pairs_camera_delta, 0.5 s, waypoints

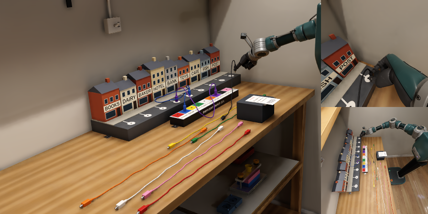R 400 -204 1926, -58 61 54, 46 -31 83, 1, tips 16 35 124, 18 57 126, 7 45 63, -10 43 56, -22 42 51. Base. Camera 550, -8 -94 -32

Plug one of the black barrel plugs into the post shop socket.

position x=-19 y=+14 z=+16 rotation rx=-1.3 ry=-0.4 rz=+1.4 grip=-1 thumb thumb_x=+3 thumb_y=+15 thumb_z=-5 index index_x=+1 index_y=-15 index_z=-6 middle middle_x=+0 middle_y=+0 middle_z=+0 ring ring_x=+0 ring_y=+0 ring_z=+0 little little_x=+1 little_y=-2 little_z=+2 | base forward=+0 left=+0 turn_left=+0.0
